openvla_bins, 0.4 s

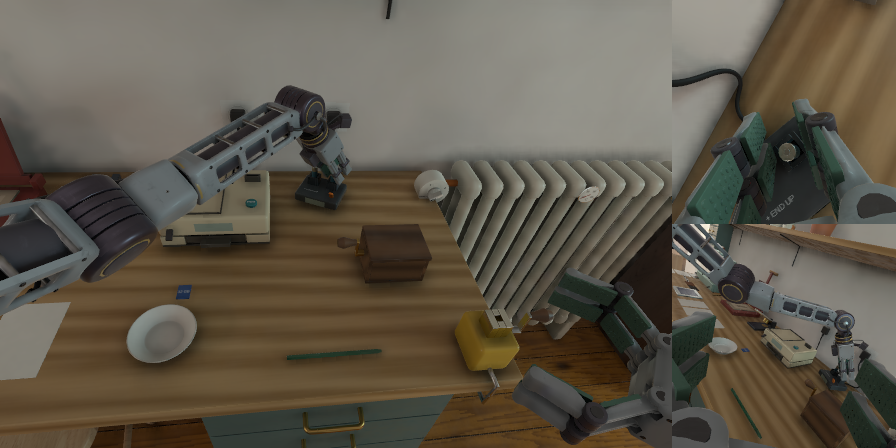R 196 100 362, -81 -39 44, 58 -58 57, 112. L 0 -133 918, 30 37 88, 74 50 -46, 28. Camera 603, 8 -73 -67

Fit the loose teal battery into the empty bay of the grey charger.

128 128 128 128 128 128 255 127 109 112 128 129 127 73
